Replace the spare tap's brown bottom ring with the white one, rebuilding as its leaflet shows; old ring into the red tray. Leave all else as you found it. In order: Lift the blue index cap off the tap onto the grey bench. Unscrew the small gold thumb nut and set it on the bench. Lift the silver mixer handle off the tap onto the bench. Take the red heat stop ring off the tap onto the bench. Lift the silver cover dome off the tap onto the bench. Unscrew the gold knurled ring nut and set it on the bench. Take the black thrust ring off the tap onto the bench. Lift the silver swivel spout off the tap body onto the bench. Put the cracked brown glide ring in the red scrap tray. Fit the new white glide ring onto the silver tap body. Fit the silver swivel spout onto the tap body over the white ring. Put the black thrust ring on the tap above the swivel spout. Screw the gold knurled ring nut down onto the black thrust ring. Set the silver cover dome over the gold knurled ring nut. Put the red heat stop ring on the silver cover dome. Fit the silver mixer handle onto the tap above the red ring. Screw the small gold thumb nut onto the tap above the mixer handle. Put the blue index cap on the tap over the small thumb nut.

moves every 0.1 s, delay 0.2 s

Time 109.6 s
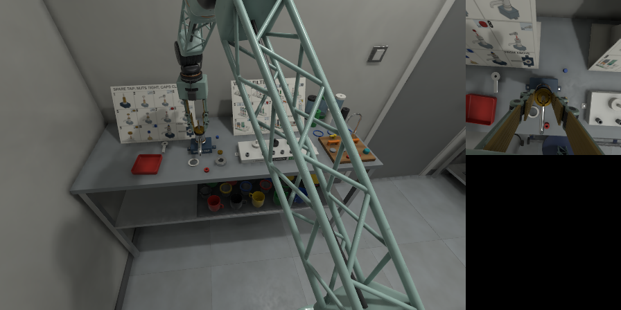C544 R459647455500600500600500510048e500500363

R501498500500461500500
R500498500500460500500
R501498500500460500500
R501498500500460500500
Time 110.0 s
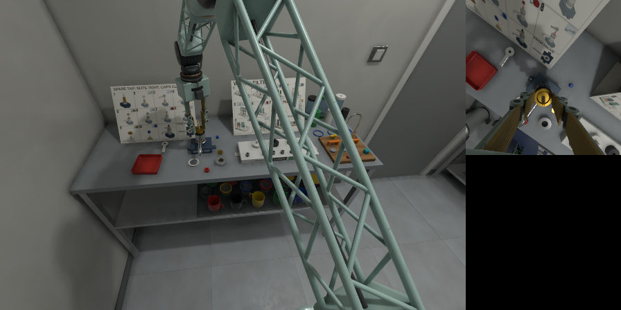C544 R459647455500600500578500563048e500500363

R501498500500460500500
R501499500500463500500
R500500500500476500500
hold
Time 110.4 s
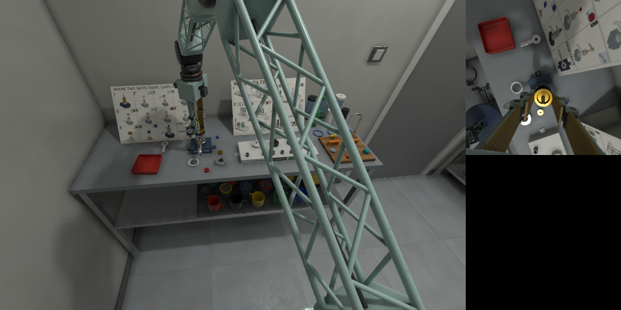C544 R459646455500600500530500595048e500500363

hold
hold
R501488500
R501475500
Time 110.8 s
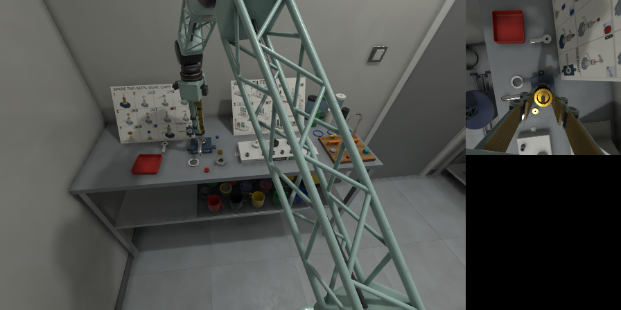C544 R459646455500600500516500599048e500500363

R501460500
R501456501
R508464503
R517479506499501500500
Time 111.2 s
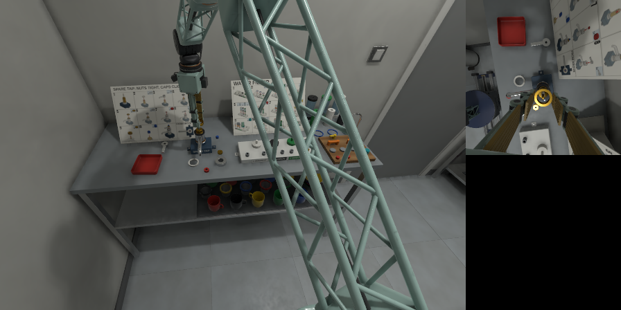C544 R460635455500600501516499599048e502496360

R530503510499502500500
R540520513499502500500
R541534513500503500500
R536540511
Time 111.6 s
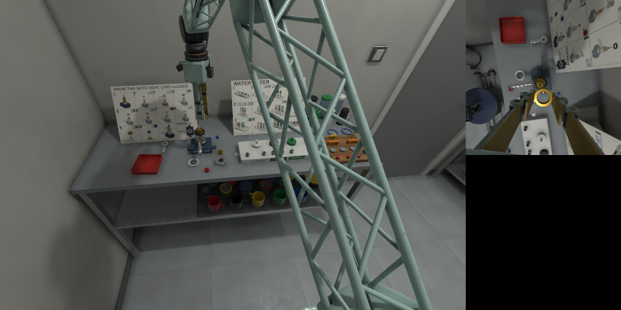C544 R469629458500600500518500598048e507492359

R529546509501502499500
R525550508501503499500
R519553506501503499500
R514553504501502499500
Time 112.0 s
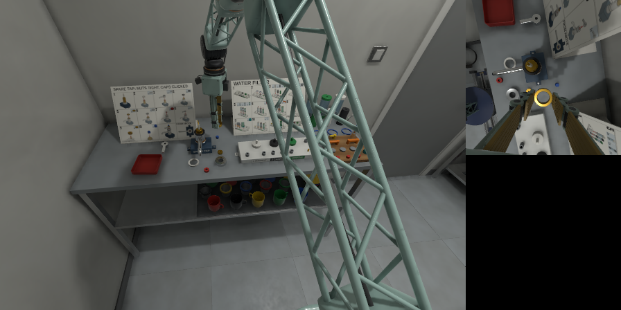C544 R483647463499600499521501598048e513499367

R508552503502502499500
R505548501501502499500
R502534500501502500500
R500521500
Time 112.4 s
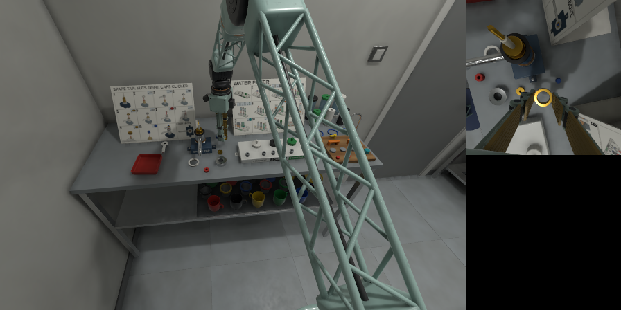C544 R488669464500600499525501597048e514510376

R499510499
hold
R500501500
hold
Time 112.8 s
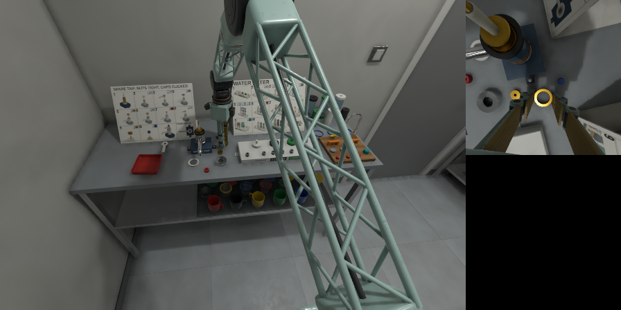C544 R489677464500600500526500597048e514515379

hold
R500501500500500500512
hold
hold
hold
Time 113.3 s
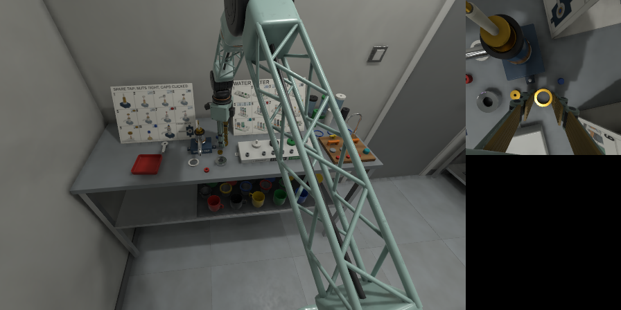C544 R489677464500600500526500597048e514515379

hold
hold
R500494500500500500509
R500484500500501500500
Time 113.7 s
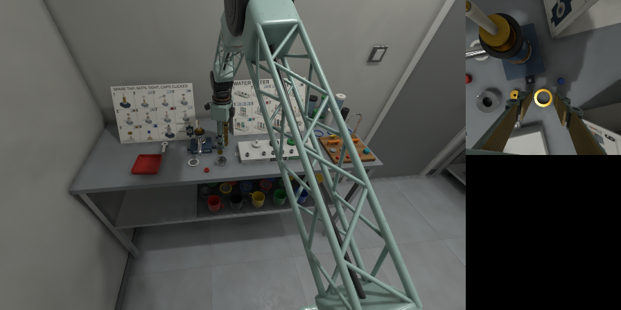C544 R489678464500600500526500597060e514515379

R499471500500506500500
R498463500500513500500
R496458499500517500500
R494456498500518500500
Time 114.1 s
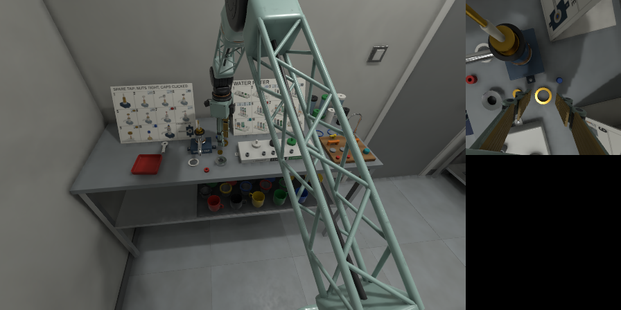C544 R489671464500600500530500596069e514511377

R492457497499518499500
R490459497499518499500
R487459497499519500500
R485460495499519500500
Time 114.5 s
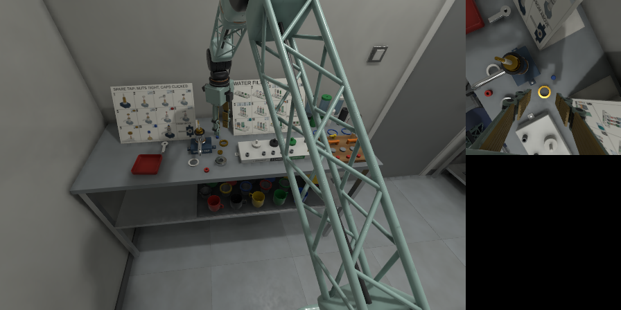C544 R486653463500600501553499585069e515502370

R481462494499518500500
R477464493499518500500
R473469492499518500500
R469476491499517500500
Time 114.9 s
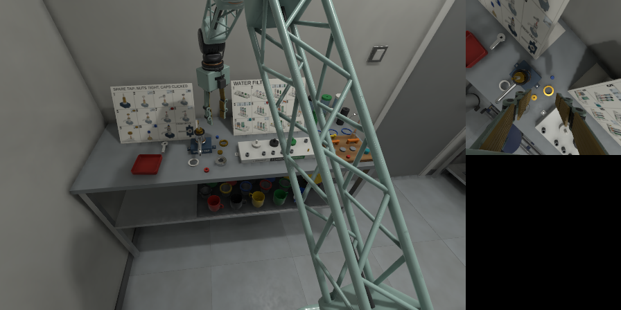C544 R480636462500600501574499567069e513495363

R468491490499517500500
R470509490500516500500
R476525493500516501500
R483536495500517501500
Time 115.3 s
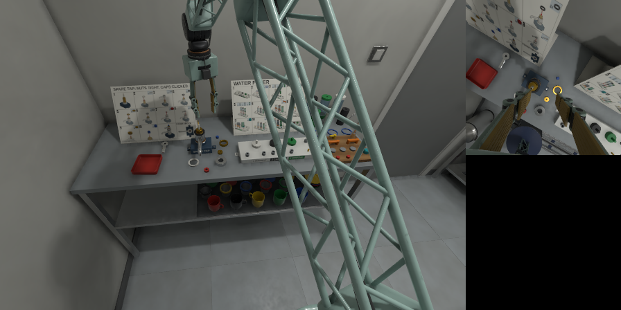C544 R468626458501600500589499546069e507492359

R491540497500517501500
R495539498500516501500
R498532499500512501500
R499524500500507501500
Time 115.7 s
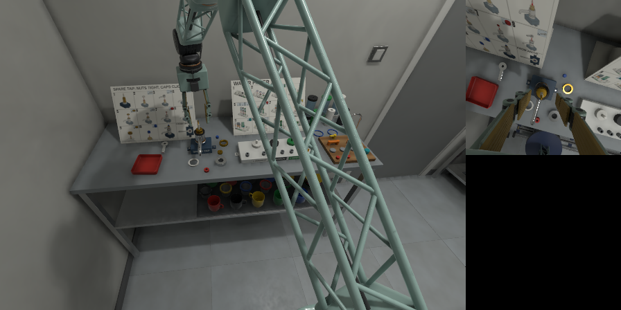C544 R460639455501600500597499522069e501497361

R500514499
R500506500
hold
R500500500
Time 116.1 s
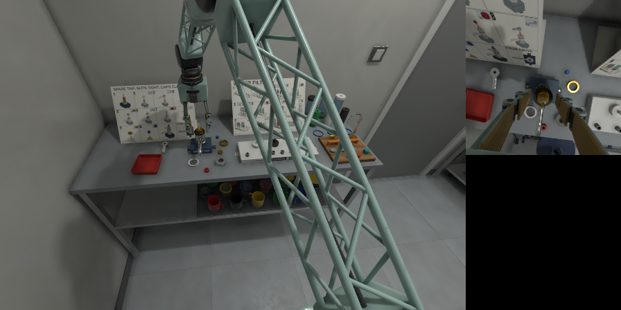C544 R460650455500600500599500510069e500502364

hold
R500500500500500500460
R500500500500500500460
R500500500500500500460
hold
R500500500500500500460
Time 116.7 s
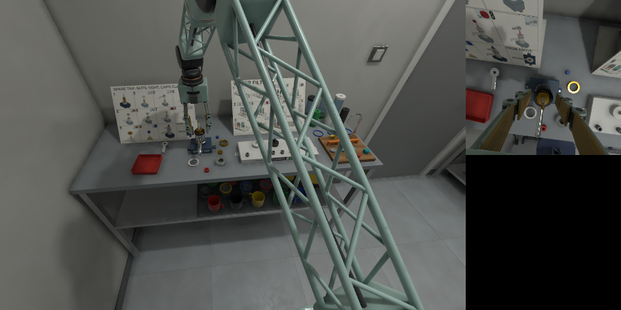C544 R460651455500600500599500510068e500502365

R500500500500500500490
R500500500500500500490
R500500500500500500490
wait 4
R500487500
R500473500
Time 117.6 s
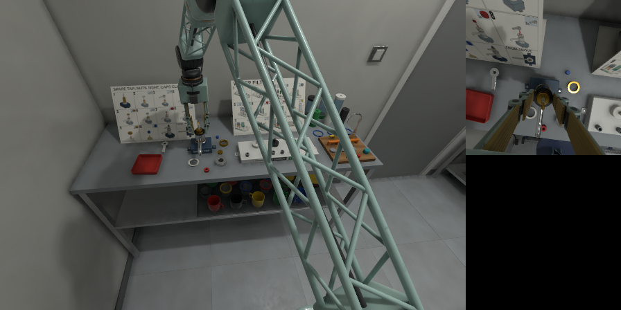C544 R460651455500600500599500510052e500502365

R500456499
R499450498
R496451489
R493460479
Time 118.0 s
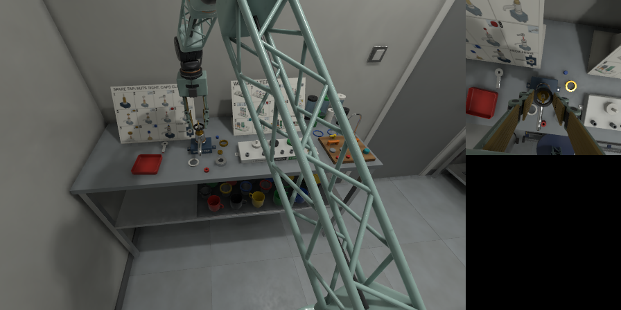C544 R459641455500600501599500510052e501497361

R488480465
R484499455
R482518451
R483528453
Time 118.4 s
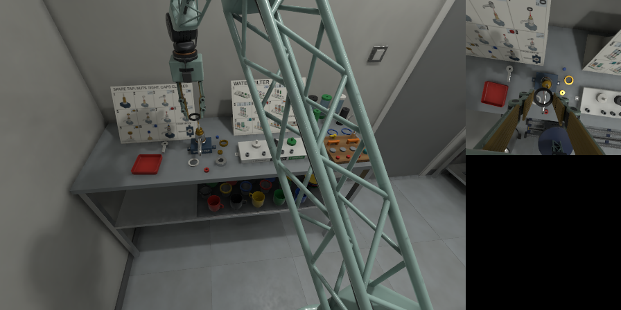C544 R457624447499600501599500510052e502487351

R485536459
R487541463
R489546468
R490549471
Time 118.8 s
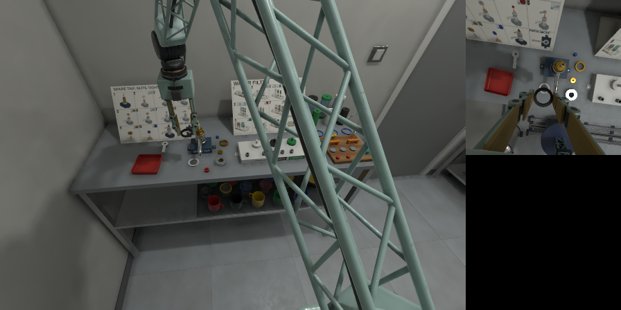C544 R450635427500600501599499510052e497482343

R492551477
R494553482
R496552488
R497548492
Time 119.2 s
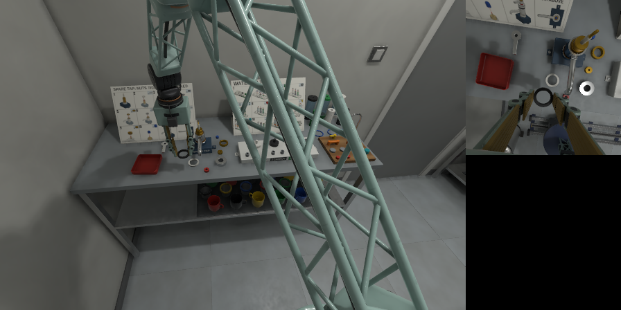C544 R445655415501600500599499510052e490487345

R499536497
R500523499
R500510499
R500504500
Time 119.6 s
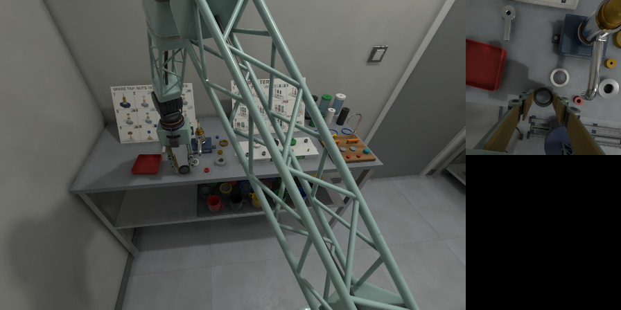C544 R444675411500600499599500511052e484497351

hold
hold
R500501500500500500512
hold
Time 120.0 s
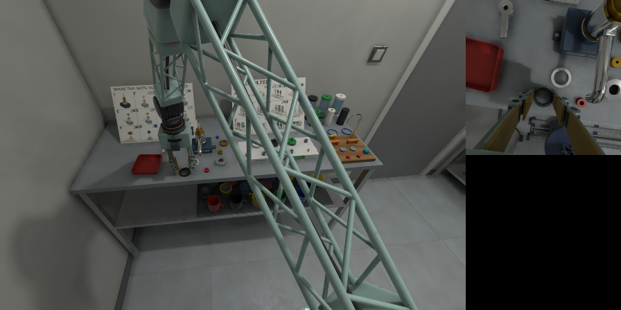C544 R444678411500600500599500510052e483499352

hold
hold
R500493500
R500482500
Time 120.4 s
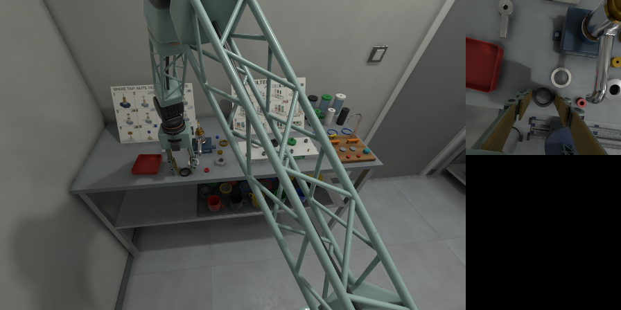C544 R444678411500600500599500510065e483499352

R500467501500500500473
R501455502
R504450507
R508450516
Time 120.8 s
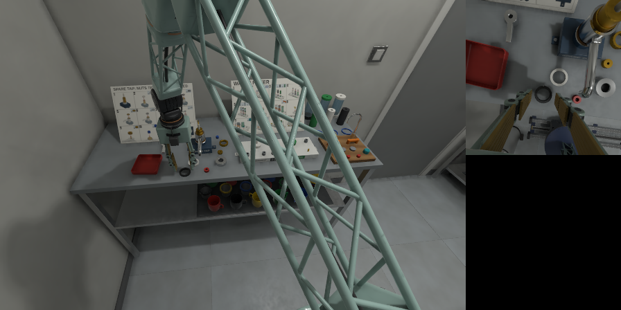C544 R444668412500600500599500510061e485494349

R513458528
R518468538
R523481544
R525492548
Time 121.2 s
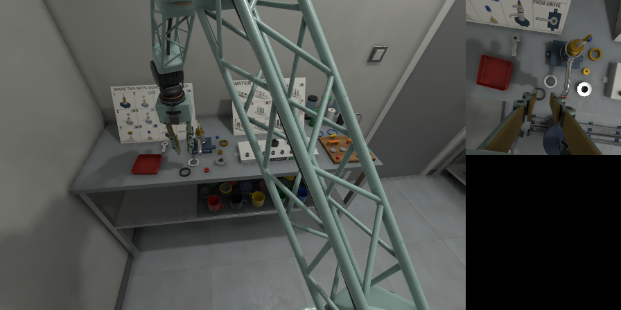C544 R448649420500600500599500511038e493485344

R524502547
R521510541
R515518528
R507525515
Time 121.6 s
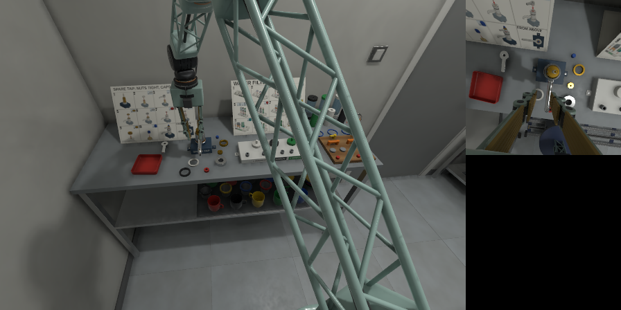C544 R458646439500600499599501510038e499490353

R502527505
R501524501
R501515500
R500507500
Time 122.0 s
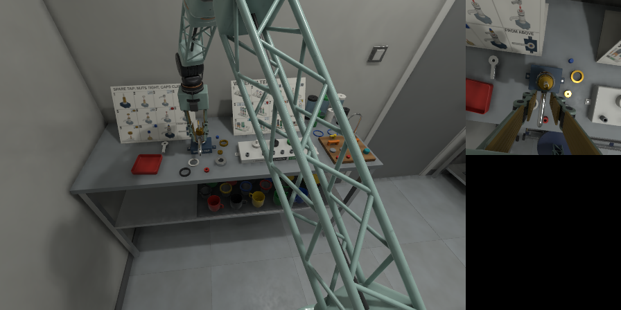C544 R461655444500600499599500510038e500497360

hold
hold
hold
R500500500500500500462
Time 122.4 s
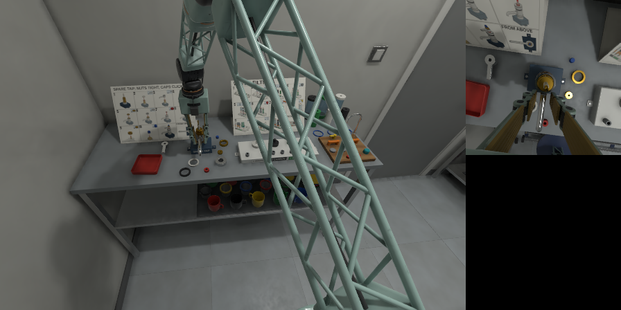C544 R461658444500600500599500510038e499499362

hold
hold
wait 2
R500500500
hold
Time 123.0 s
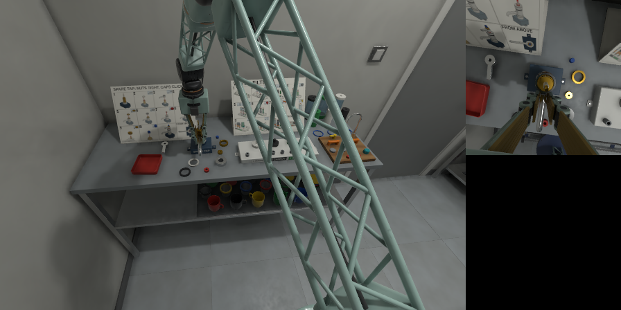C544 R461658444500600500599500511018e499499362

hold
R500488500
R500474500
R500456500
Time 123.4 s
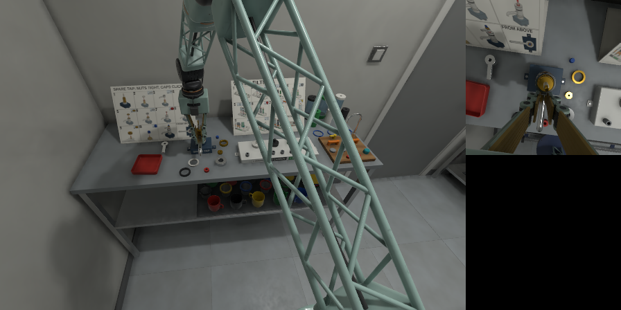C544 R461658444500600500599500510017e499499361

R500447500
R500443500
R498446499500500500500
R491459499
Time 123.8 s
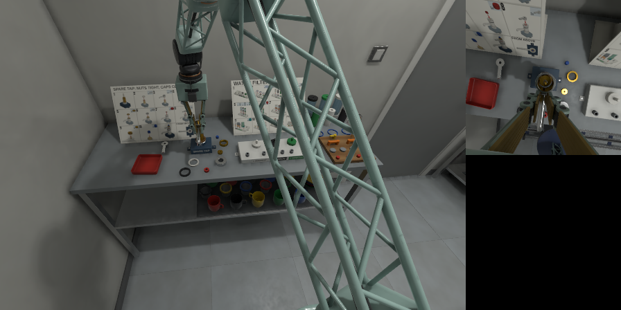C544 R461639444500600500599500510017e502491356

R482476498
R471501497501500499500
R463523495
R461538496502500500500
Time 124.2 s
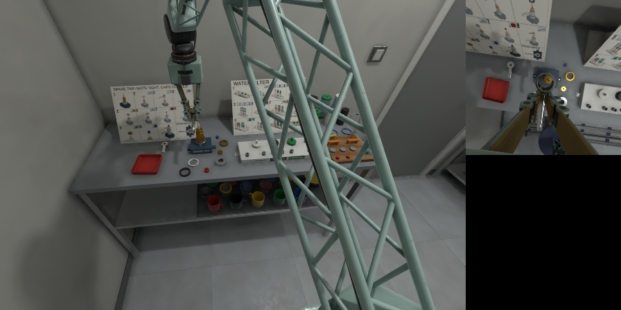C544 R456624444500600501599500510017e503485349

R464543496502499501500
R468547496
R471549496502500502500
R473551496503500502500
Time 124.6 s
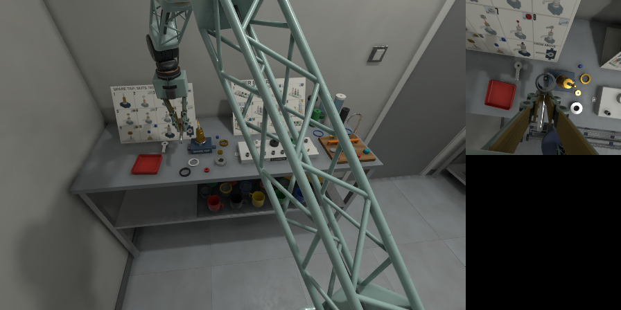C544 R440640442501600502599499511017e492493352

R476551496
R482551497
R487547499502500501500
R493536500
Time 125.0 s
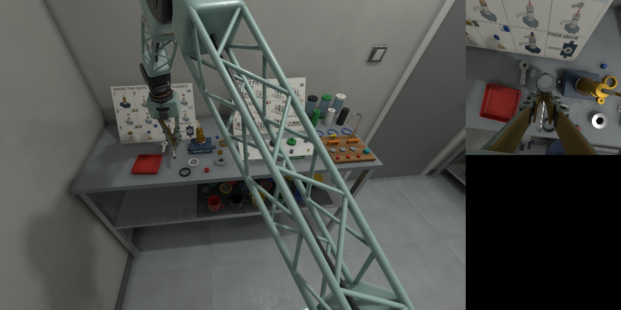C544 R430661440501600504599499511017e482505357

R498522500
R501510500
hold
R501501500
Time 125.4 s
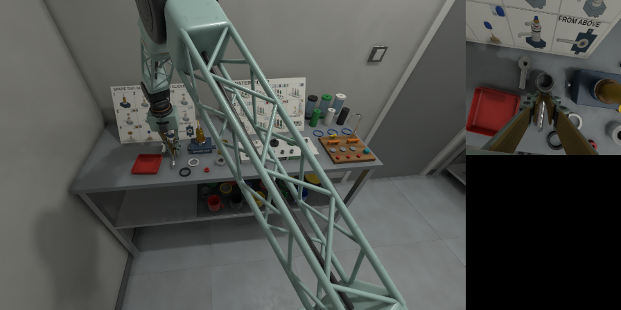C544 R427675440500600506599499511017e476513360

hold
hold
R500501500500500500512
hold
hold
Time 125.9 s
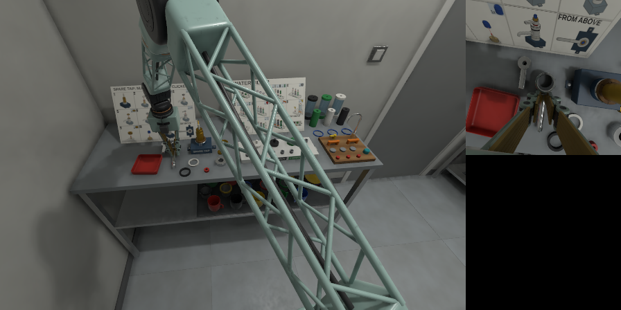C544 R427675440499600506599500511017e477513361

hold
R500493500
R500483500
R501468500500500500540
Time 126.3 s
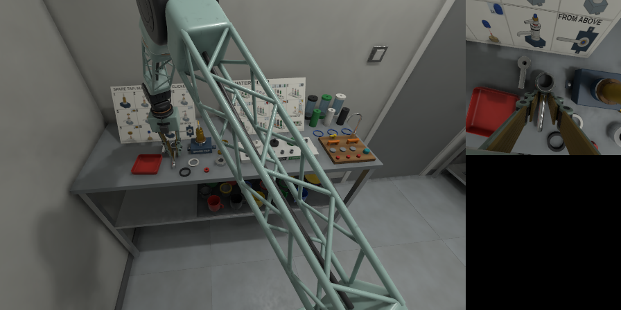C544 R427676440499600506599500511029e477514361

R501455500499500500500
R504447501
R508446503498500500500
R514448507497500499500
